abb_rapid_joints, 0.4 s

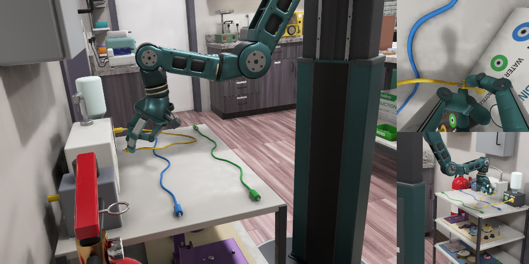R joints 32 23 82 -1 -112 -4, 500 -255 45, 48 -25 -84, 74 -39 54, 22, tips 0 29 103, 12 7 149, -12 7 148. Torso joints 752. Base. Camera 897 447 350, -63 -70 -33, -73 68 -7
MoveAbsJ [31.8,22.7,82.0,-0.6,-111.9,-4.2], vmax, fine, tool0;
g_MoveTo 21.6;
Set_thumb [0.0,29.3,103.5];
Set_index [12.2,7.1,148.6];
Set_middle [-12.0,6.9,148.2];
Set_torso [751.7];
Set_base [0.0,0.0,0.0];

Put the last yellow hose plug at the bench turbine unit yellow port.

MoveAbsJ [31.7,27.2,75.5,-0.8,-111.3,-3.7], vmax, fine, tool0;
g_MoveTo 6.8;
Set_thumb [0.0,29.2,104.1];
Set_index [-2.2,-1.6,139.2];
Set_middle [1.9,-1.4,139.1];
